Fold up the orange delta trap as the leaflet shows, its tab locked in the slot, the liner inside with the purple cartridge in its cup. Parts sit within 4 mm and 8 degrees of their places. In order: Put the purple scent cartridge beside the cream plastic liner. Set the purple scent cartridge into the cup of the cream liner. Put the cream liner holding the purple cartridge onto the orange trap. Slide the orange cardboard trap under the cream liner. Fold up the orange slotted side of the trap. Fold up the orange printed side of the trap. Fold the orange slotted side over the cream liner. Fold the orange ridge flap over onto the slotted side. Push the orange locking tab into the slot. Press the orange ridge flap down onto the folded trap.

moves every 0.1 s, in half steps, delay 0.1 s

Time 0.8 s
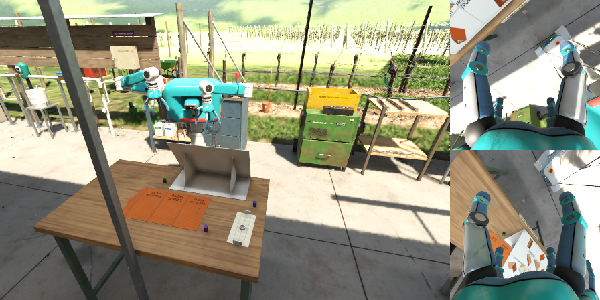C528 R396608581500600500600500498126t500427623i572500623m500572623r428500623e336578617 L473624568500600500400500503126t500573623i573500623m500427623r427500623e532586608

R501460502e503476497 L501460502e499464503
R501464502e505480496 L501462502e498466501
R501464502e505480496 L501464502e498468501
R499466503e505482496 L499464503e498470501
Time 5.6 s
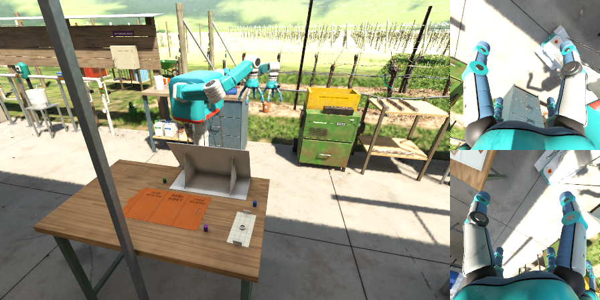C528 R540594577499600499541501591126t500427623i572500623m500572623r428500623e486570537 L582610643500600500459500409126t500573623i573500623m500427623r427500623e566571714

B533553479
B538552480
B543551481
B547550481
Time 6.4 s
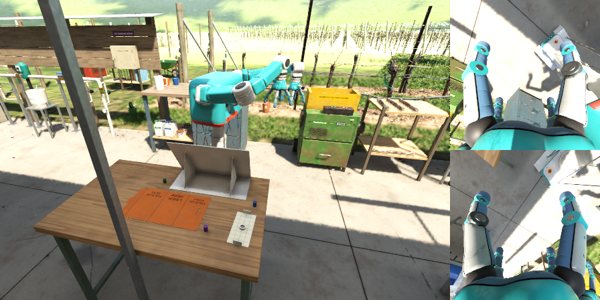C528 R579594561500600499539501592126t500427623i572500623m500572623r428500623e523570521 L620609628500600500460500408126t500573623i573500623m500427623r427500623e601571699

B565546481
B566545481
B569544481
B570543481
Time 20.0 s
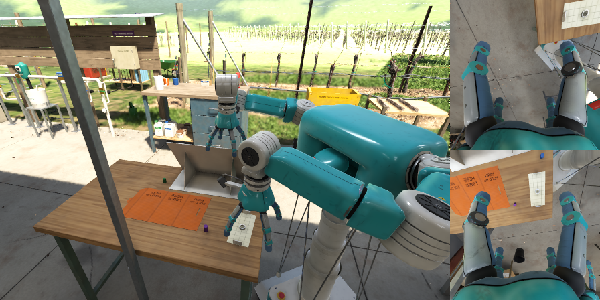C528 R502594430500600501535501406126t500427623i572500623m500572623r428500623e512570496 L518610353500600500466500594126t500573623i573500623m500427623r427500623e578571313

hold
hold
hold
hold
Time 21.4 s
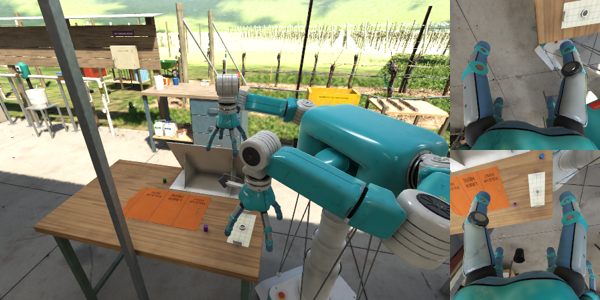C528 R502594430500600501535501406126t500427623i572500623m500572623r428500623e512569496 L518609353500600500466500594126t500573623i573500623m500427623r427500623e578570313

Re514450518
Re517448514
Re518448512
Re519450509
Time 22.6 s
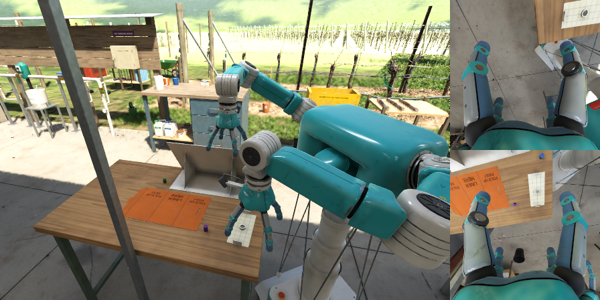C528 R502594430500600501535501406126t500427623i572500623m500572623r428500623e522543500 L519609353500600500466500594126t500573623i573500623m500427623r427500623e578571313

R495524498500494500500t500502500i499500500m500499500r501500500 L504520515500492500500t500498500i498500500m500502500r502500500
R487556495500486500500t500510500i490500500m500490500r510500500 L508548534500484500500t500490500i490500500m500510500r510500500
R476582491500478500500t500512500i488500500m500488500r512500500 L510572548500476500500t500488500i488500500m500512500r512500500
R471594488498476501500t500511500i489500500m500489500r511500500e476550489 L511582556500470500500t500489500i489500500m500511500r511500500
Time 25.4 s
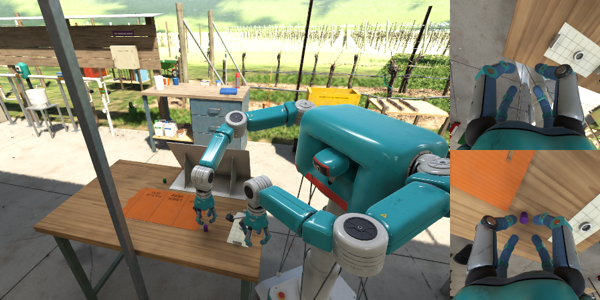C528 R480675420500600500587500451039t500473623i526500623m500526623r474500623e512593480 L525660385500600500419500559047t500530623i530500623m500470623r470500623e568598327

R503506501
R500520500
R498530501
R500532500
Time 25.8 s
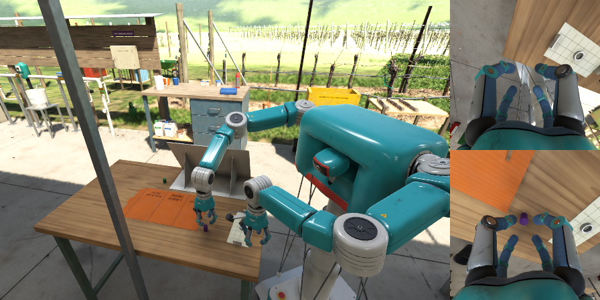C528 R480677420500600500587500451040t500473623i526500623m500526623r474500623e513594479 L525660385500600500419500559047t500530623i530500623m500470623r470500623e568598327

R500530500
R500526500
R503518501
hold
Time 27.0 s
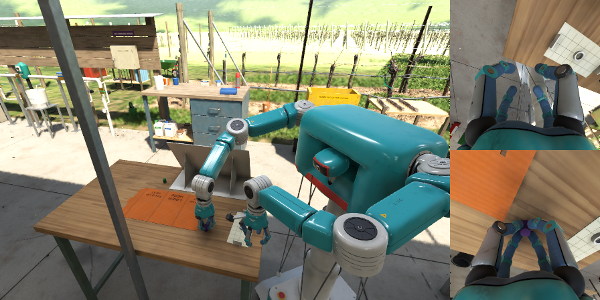C528 R480685420500600500587500451015t500487624i514500624m500515624r485500624e514600477 L525660385500600500419500559047t500530623i530500623m500470623r470500623e568598327

Rt500509495i489500494m500487493r512500493
R500494500
R502474499i490500494
R503452501e491466510
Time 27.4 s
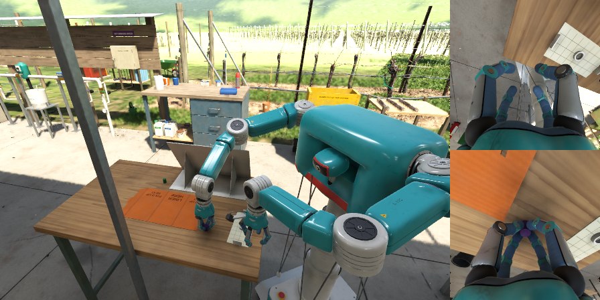C528 R479685420500600500587500451013t500488623i513500623m500514623r486500623e514600477 L525660385500600500419500559047t500530623i530500623m500470623r470500623e568598327

R503446501e491460510
R501452502
R502470499
hold
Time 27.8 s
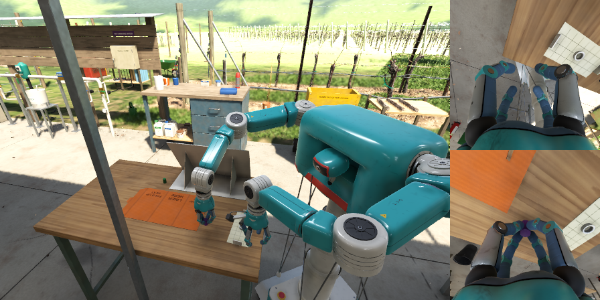C528 R480675420500600500587500451013t500488623i513500623m500514623r486500623e513593479 L525660385500600500419500559047t500530623i530500623m500470623r470500623e568598327

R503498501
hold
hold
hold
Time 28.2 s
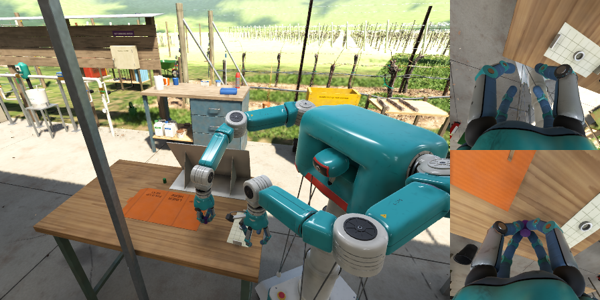C528 R480674420500600500587500451013t500488623i513500623m500514623r486500623e512592479 L525660385500600500419500559047t500530623i530500623m500470623r470500623e568598327

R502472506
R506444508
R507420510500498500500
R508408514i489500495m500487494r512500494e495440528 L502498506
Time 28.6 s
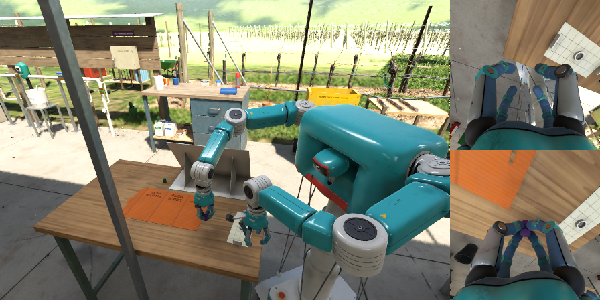C528 R480669421500600500587500451013t500488623i513500622m500514623r487500623e512589482 L525660385500600500419500559047t500530623i530500623m500470623r470500623e568598327

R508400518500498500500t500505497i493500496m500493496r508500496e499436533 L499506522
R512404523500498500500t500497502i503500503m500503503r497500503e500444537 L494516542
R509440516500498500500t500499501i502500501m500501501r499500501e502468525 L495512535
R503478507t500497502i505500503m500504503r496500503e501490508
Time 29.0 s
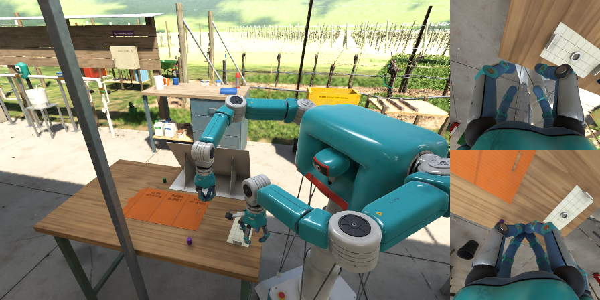C528 R481649425500600500588500453002t500493621i508500620m500508621r492500621e511576489 L524662390500600500419500559047t500530623i530500623m500470623r470500623e567599332

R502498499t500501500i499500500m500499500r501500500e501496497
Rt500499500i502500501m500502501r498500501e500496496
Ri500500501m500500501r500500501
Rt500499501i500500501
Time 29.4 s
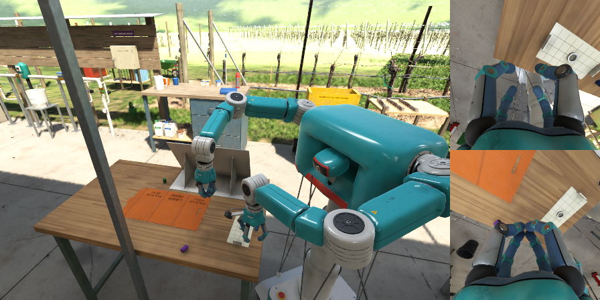C528 R481647425500600500588500453005t500491623i510500622m500510623r490500622e512574490 L524663391500600500419500559047t500530623i530500623m500470623r470500623e566599333

hold
R499500498499506498500t500493501i506500501m500506500r494500500 L501498493504500500500t500499500i498500499m500502499r502500499
R495506493494522496500t500485500i515500500m500515500r485500500 L501498471519500505500t500495499i492500498m500508498r508500498
R491514484489544494500t500483500i518500500m500518500r482500500 L501502445538498508500t500499500i499500500m500501500r501500500
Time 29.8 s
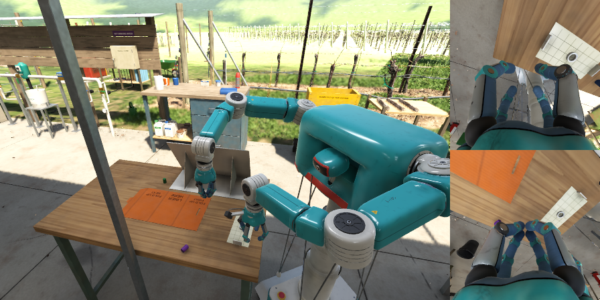C528 R481647425501600500587499451009t500489624i511500623m500511624r489500623e512574490 L524663391500600502419499559046t500530623i529500623m500471623r471500623e567599332

R485524474485568489500i514500500m500514500r486500500 L500506418558498508500
R478534468481584486500e499536492 L498508403569498510500
R476538469478592485500 L499506400571498513500
R476538469478596485500e500534496 L498506409565498514500
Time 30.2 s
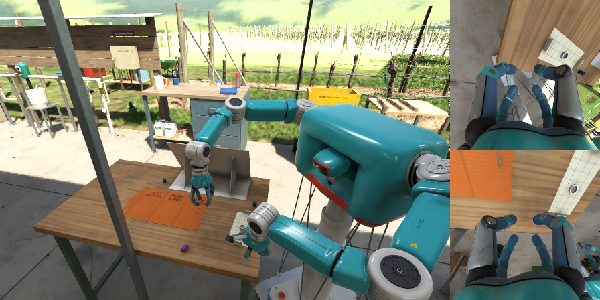C528 R478652420505599487556487418041t500473624i527500623m500527623r473500623e511580488 L523664376494591540419472552043t500529623i528500623m500472623r472500623e584608310

R476538469476598484500e500526496 L499504431549498512500
R475538467476598484500 L499502457532498508500
R475538467476600484500 L500500480517500504500
R478540468478598483500 L503500497
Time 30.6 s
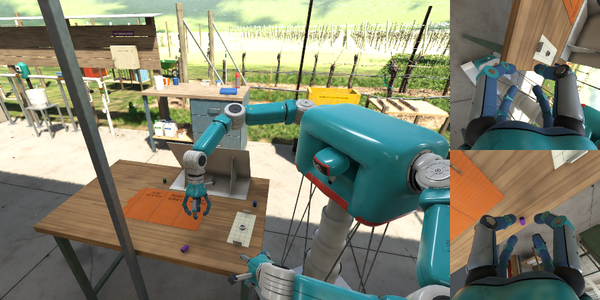C528 R472661412500595468485468406043t500472624i529500623m500528623r472500623e511587487 L522664361486569571422449535044t500529623i528500623m500472623r472500623e599618303

R477536466478598483500e503514477
R479538466477598486500e503510466
R481534465477592486500e506508458
R483530470479580487500e509504450
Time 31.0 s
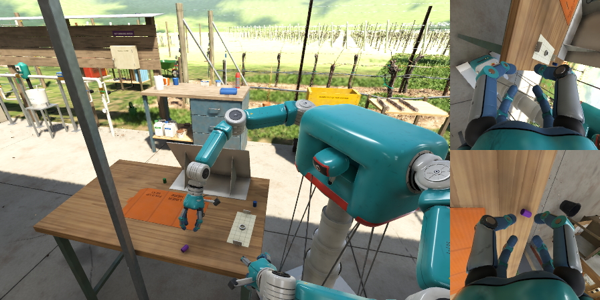C528 R467671404483590459424461448043t500472624i529500623m500529623r472500623e512591482 L522665360486568572422448534044t500529623i528500623m500472623r472500623e599619303

R486520478485562489500e509504455
R492512486491540493500e508506473
R497504497497518497500
hold
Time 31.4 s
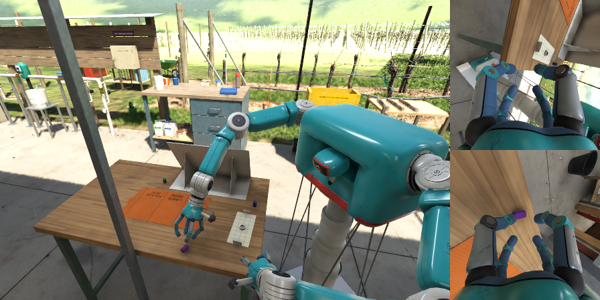C528 R463676399470587460407464492043t500472624i529500623m500529623r472500623e514592473 L522665360486568572422448534044t500529623i528500623m500472623r472500623e599619303

hold
hold
hold
R498512490
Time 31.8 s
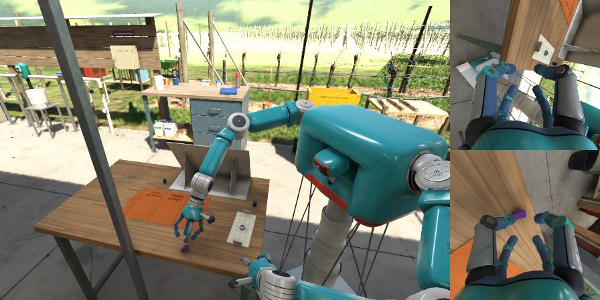C528 R463676399470587460407465494043t500472624i529500623m500529623r472500623e514592473 L522665360486568572422448534044t500529623i528500623m500472623r472500623e599619303

R491528480
R491536478
R490530481
R492524486500498500500
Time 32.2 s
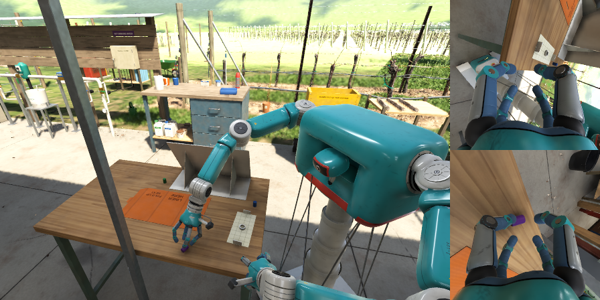C528 R461681396470587460407465494043t500472624i529500623m500529623r472500623e517600468 L522665360486568572422448534044t500529623i528500623m500472623r472500623e599619303

R496518491
R498510496
R499502498
hold
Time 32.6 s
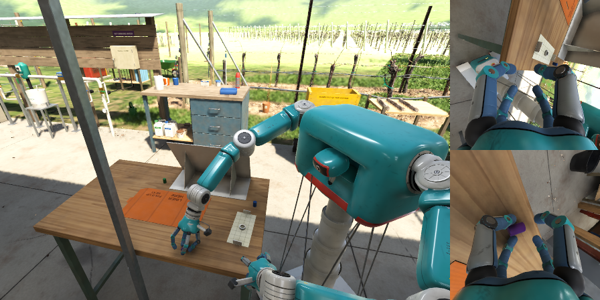C528 R460686393471587460407465493043t500472624i529500623m500529623r472500623e521608463 L522665360486568572422448534044t500529623i528500623m500472623r472500623e599619303

hold
R501496502
Rt500509500i491500500m500491500r509500500
Rt500505499i495500499m500495499r504500499
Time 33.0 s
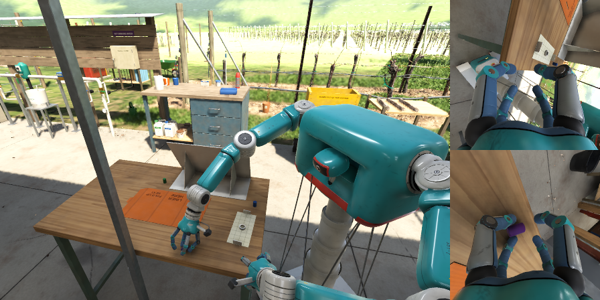C528 R460686393471587460407465493043t500472624i529500623m500529623r472500623e521609462 L522665360486568572422448534044t500529623i528500623m500472623r472500623e599619303

Rt500506497i491500497m500492497r508500497
Rt500506500i494500500m500494500r506500500
Rt500504501i496500501m500497501r503500501
Rm500498501r502500501
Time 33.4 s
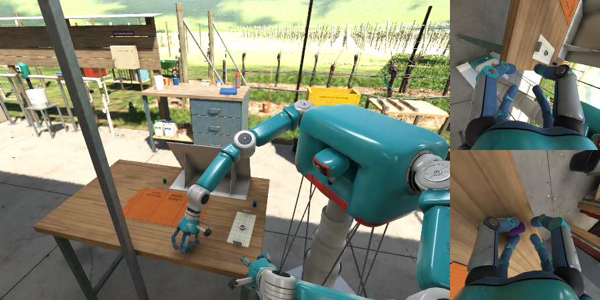C528 R460686393471587460407465493028t500479622i521500622m500521622r479500622e521608462 L522665360486568572422448534044t500529623i528500623m500472623r472500623e599619303

Rr501500500
Rt500504498i495500498m500495498r506500498
Rt500507496i490500495m500490495r511500495
Rt500509495i488500493m500488494r513500493
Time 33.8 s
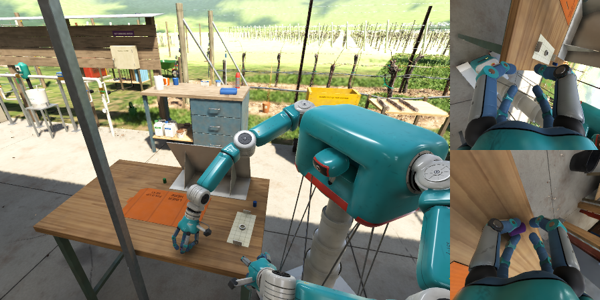C528 R460686393471587460407465493024t500481624i518500623m500519623r480500623e521608462 L522665360486568572422448534044t500529623i528500623m500472623r472500623e599619303

R503490501i491500495r512500494
R503476501t500508497r512500495
R500468500i498500500m500498500
R502468499
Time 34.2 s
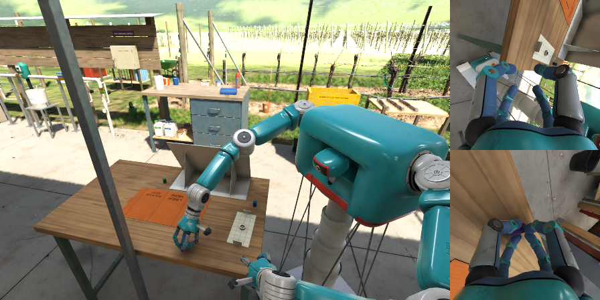C528 R460684393470587460407465493011t500483622i508500618m500508618r482500622e520606463 L522665360486568572422448534044t500529623i528500623m500472623r472500623e599619303

R503476501
R503486501
hold
hold
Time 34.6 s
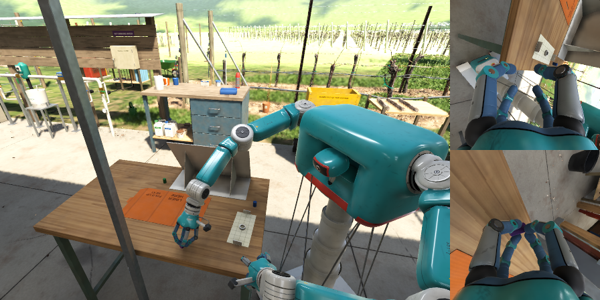C528 R460680393470587460407465493011t500484623i508500618m500508619r482500622e518602465 L522665360486568572422448534044t500529623i528500623m500472623r472500623e599619303

hold
R529498496500486500500
R557498491500468500500
R573496488500456500500e486480532
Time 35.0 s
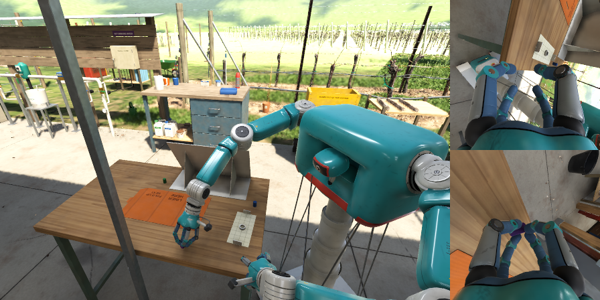C528 R462680393472587459407465489011t500484623i508500618m500508619r482500622e517602467 L522665360486568572422448534044t500529623i528500623m500472623r472500623e599619303

R581498487500452500500
R588498486500448500500
R590500486500448500500
R590498486500448500500
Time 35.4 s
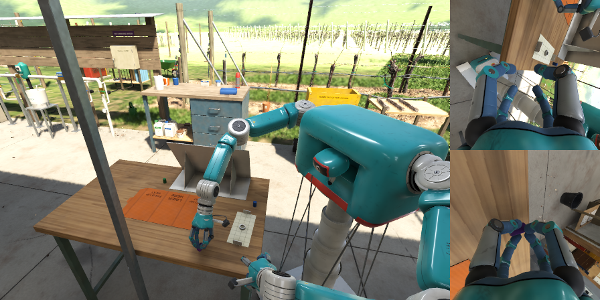C528 R479680390488587452417465458011t500484623i508500618m500508619r482500622e515599473 L522665360486568572422448534044t500529623i528500623m500472623r472500623e599619303

R585498485500450500500
R575502487500454500500
R559508490500462500500e506514493
R538514492500476500500
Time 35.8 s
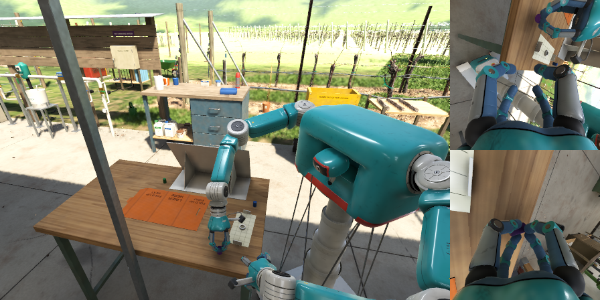C528 R497681387506587451438465430011t500484623i508500618m500508619r482500622e515602476 L522665360486568572422448534044t500529623i528500623m500472623r472500623e599619303

R518518497
R507520501
R501518502
R502510499
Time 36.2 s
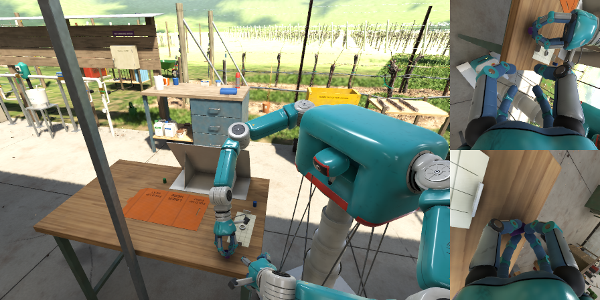C528 R503685386511587452446465424011t500484623i508500618m500508619r482500622e516605474 L522665360486568572422448534044t500529623i528500623m500472623r472500623e599619303

R502502499t500506497r509501496
Rt500502499i499500500m500499500r503500499
Rt500499500i501500500m500501500r499500500
Rt500498500i502500500m500502500r498500500
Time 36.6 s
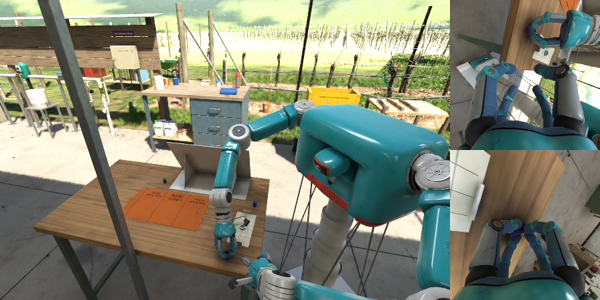C528 R503686386511587452446465424012t500483623i508500618m500508619r482500622e516606474 L522665360486568572422448534044t500529623i528500623m500472623r472500623e599619303

Rt500497500i504500500m500504500r497500500
Rt500496500i505500500m500505500r496500500
Rt500491500i513500503m500512503r490500500
Rt500490500i514500503m500513503r490500500
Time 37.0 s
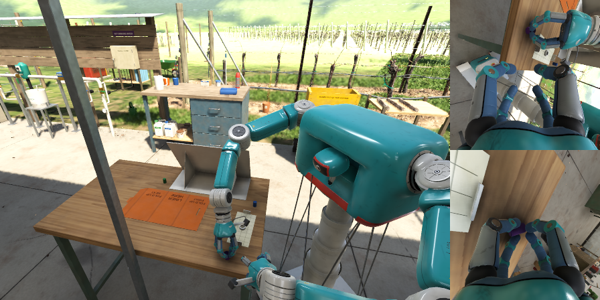C528 R503686386511587452445465424018t500480623i511500618m500511619r479500623e516606473 L522665360486568572422448534044t500529623i528500623m500472623r472500623e599619303

Rt500494500i512500503m500512503r494500500
Ri508500502m500508502r500500501
R501492502t500499501i505500502
R499476509t500501500i499500500m500499500r503500499
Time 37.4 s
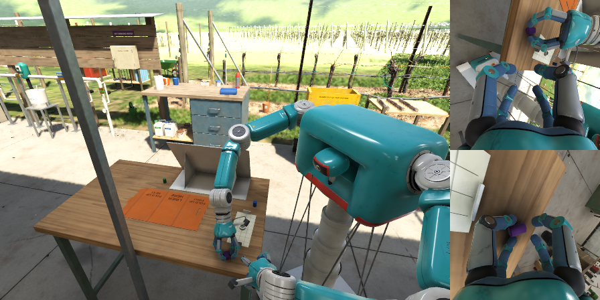C528 R503687386511587452445465424038t500473622i524500622m500524622r471500623e516606474 L522665360486568572422448534044t500529623i528500623m500472623r472500623e599619303

R499456518t500506498i492500498m500492498r507500497 L499498503i499500500m500501500r501500500
R495446528503496501500t500501500i501500501m500502501r501500500 L489508515t500496499i494500498m500506498r506500498
R490444537506492504500r499500501 L474520531t500498500i499500500m500501500r501500500
R482450555517480510500e487446525 L458530544497500499500t500496499i495500498m500505498r505500498
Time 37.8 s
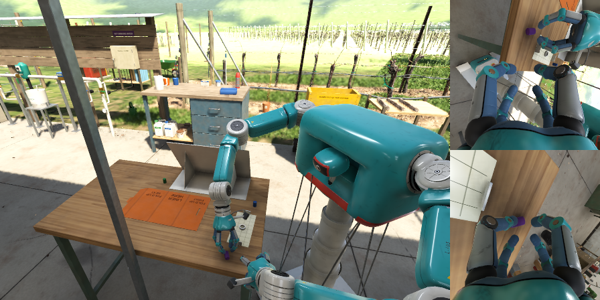C528 R502679389511587453446465423033t500476622i522500622m500522622r476500621e514600478 L521666362486568572422448534042t500528623i527500623m500473623r473500623e598620304

R475454574529466516500e490440522 L449538554t500501501i502500501m500498501r498500501
R471456584534460518500m500501500e493442520 L447540560
R472456586534460518500i501500500e496442515 L450538556
R471456584534462518500e497446514 L460528543
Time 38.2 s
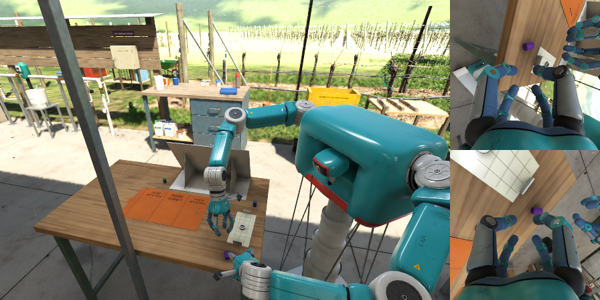C528 R496670405510595471468476409040t500473623i527500623m500527623r473500623e511588484 L511674373487568572421449535039t500527623i526500623m500474623r474500623e587624316

R474460581533464516500e500454515 L474520531
R478468566528470514500 L487508516
R485476546519478509500
R493488525509490505500
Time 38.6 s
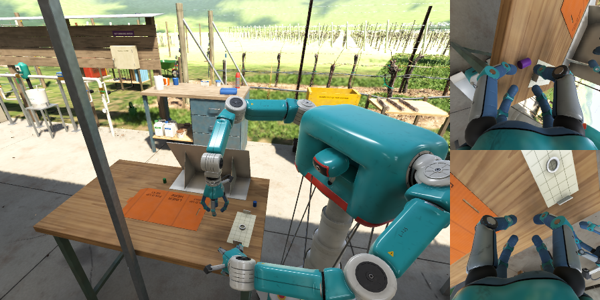C528 R490662422502600496495496400040t500473623i527500623m500527623r473500623e511578487 L504679380487569572421449535041t500527623i527500623m500473623r473500623e580625326

hold
hold
L502496499
L501498502i501500500m500499500r499500500
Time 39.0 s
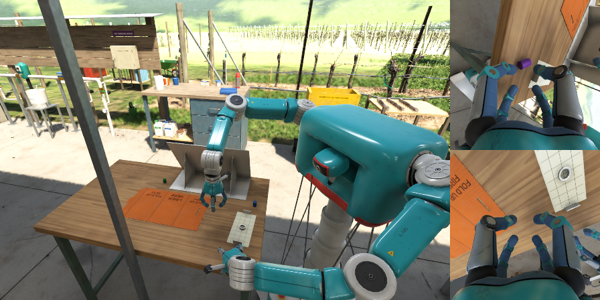C528 R488661425500600500500500400040t500473623i527500623m500527623r473500623e511576488 L504679380487569571421449535041t500527623i527500623m500473623r473500623e580625326

L496506515
L489514531
L490516537
L492516532503502501500
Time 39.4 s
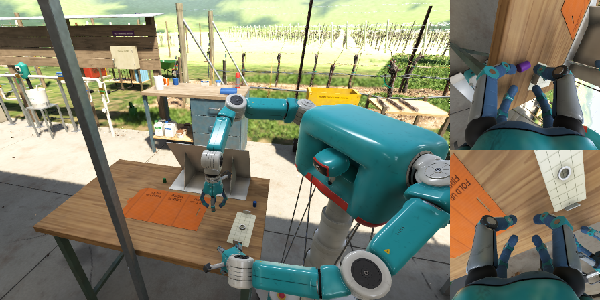C528 R489661425500600500500500400040t500473623i527500623m500527623r473500623e511576488 L503681383487569572421449534042t500527623i527500623m500473623r473500623e579625329

L495514524
L497512519500500500500
L500508511
hold
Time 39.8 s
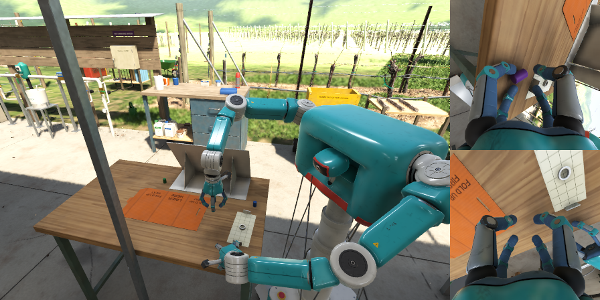C528 R488661425500600500500500400040t500473623i527500623m500527623r473500623e511576488 L501685388487568572422448535042t500527623i527500623m500472623r472500623e576627336

L503502501
Lt500495500i497500500m500503500r504500500
Lt500489500i490500501m500511501r512500500
Lt500496498i496500499m500505499r506500498
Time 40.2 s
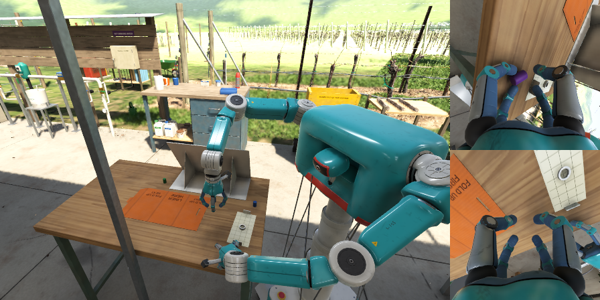C528 R489661425500600499500499400040t500473623i527500623m500527623r473500623e511576488 L501685389487568572422448535040t500527623i526500623m500474623r473500623e576627336

Lt500492497i489500496m500511496r511500496
Lt500490496i486500494m500514494r514500494
Lt500491497m500513495
Lr508500497
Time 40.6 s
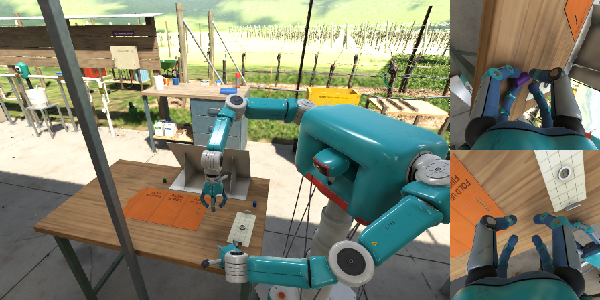C528 R489661425500600499500499400040t500473623i527500623m500527623r473500623e511576488 L501685389487568572422448535022t500516621i519500622m500481622r485500620e576627336

Lr503500499
hold
hold
hold
hold
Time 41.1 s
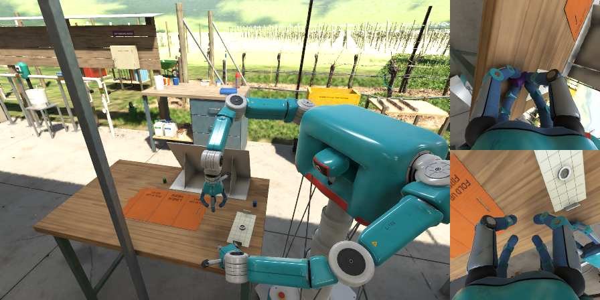C528 R488661425500600499500499400040t500473623i527500623m500527623r473500623e511576488 L501685389487568572422448535016t500511619i518500622m500482622r492500618e576627336

hold
hold
hold
hold
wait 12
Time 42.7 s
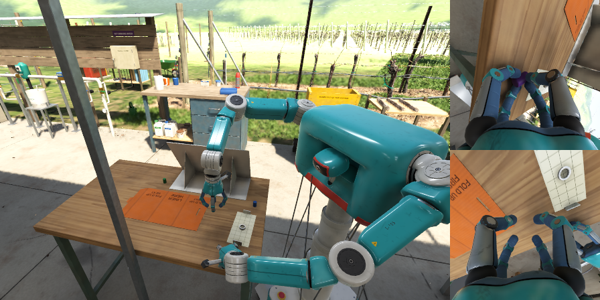C528 R488661425500600499500499400040t500473623i527500623m500527623r473500623e511576488 L501685389487568572422448535016t500511619i518500622m500482622r492500618e576627336

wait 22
L503494501
L503484501
L502472499
L500466500
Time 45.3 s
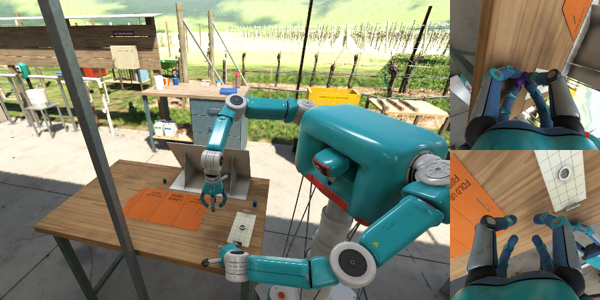C528 R488661425500600499500499400040t500473623i527500623m500527623r473500623e511576488 L501683389487568572422448535016t500511619i518500622m500482622r492500618e576627335

L503468501
L503480501
hold
hold
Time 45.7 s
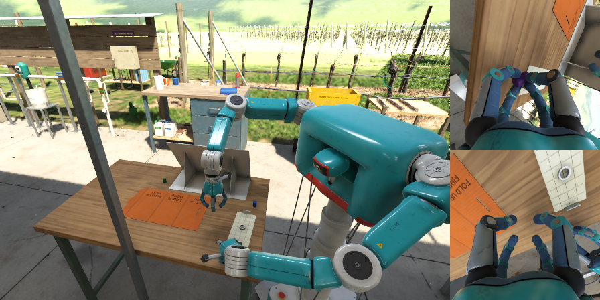C528 R489661425500600499500499400040t500473623i527500623m500527623r473500623e511576488 L501679389487568572422448535016t500511619i518500622m500482622r492500618e576625332

hold
hold
hold
hold
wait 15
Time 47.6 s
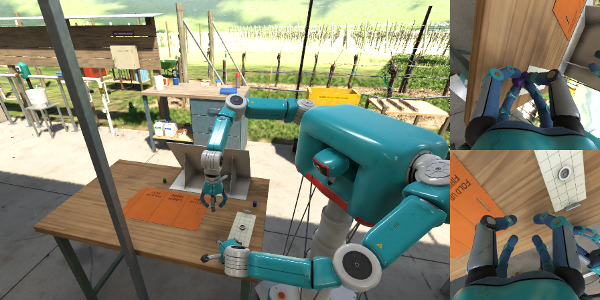C528 R488661425500600499500499400040t500473623i527500623m500527623r473500623e511576488 L501679389487568572422448535016t500511619i518500622m500482622r492500618e576625332

hold
hold
hold
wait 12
L503496501493512509500
